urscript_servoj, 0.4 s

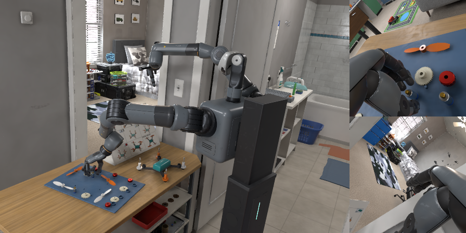R joints 142 21 -133 58 -75 70 -110, 685 -26 470, 24 -36 -90, 86 -36 37, 96, tips 17 -13 122, 29 106 123, 6 107 125, -18 107 121. L joints 75 76 -105 89 -126 60 -68, 548 426 34, 1 1 -100, -47 -88 -2, 26, tips 17 -25 123, 25 -68 125, 6 -68 124, -13 -41 66. Torso joints 634. Base. Camera -689 1024 828, 70 -64 -32, -65 -75 8
servoj([2.4700, 0.3732, -2.3296, 1.0154, -1.3176, 1.2290, -1.9219]) # right
rq_move(0) # right
set_thumb([0.017, -0.013, 0.122]) # right
set_index([0.029, 0.106, 0.123]) # right
set_middle([0.006, 0.107, 0.125]) # right
set_ring([-0.018, 0.107, 0.121]) # right
servoj([1.3109, 1.3180, -1.8377, 1.5543, -2.1969, 1.0481, -1.1785]) # left
rq_move(186) # left
set_thumb([0.017, -0.025, 0.123]) # left
set_index([0.025, -0.068, 0.125]) # left
set_middle([0.006, -0.068, 0.124]) # left
set_ring([-0.013, -0.041, 0.066]) # left
set_torso([0.634])
set_base([0.000, 0.000, 0.0000])

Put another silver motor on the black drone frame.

set_index([0.029, 0.106, 0.124]) # right
servoj([1.3113, 1.3184, -1.8376, 1.5552, -2.1971, 1.0480, -1.1781]) # left
rq_move(210) # left
set_thumb([0.017, -0.029, 0.123]) # left
set_index([0.024, -0.061, 0.125]) # left
set_middle([0.006, -0.064, 0.124]) # left
set_ring([-0.013, -0.040, 0.066]) # left
set_base([0.000, 0.000, 0.0003])
